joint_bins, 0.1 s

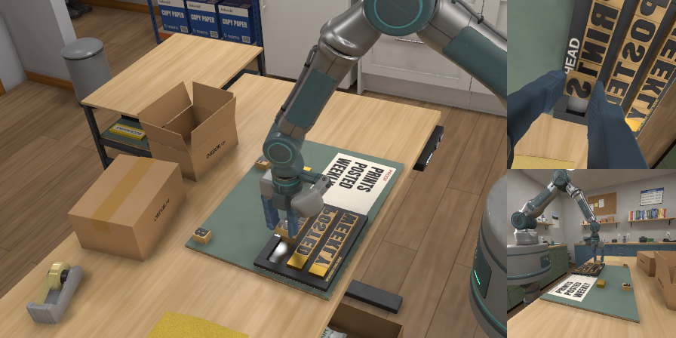R joints 5 47 105 -1 28 -76, 568 -45 67, 1 -1 -100, -95 30 -1, 35. Torso joints 253. Base. Camera 362 856 982, 23 -75 -62, -97 -21 -10

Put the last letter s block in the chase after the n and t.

127 128 128 128 127 129 71 128 128 128 128
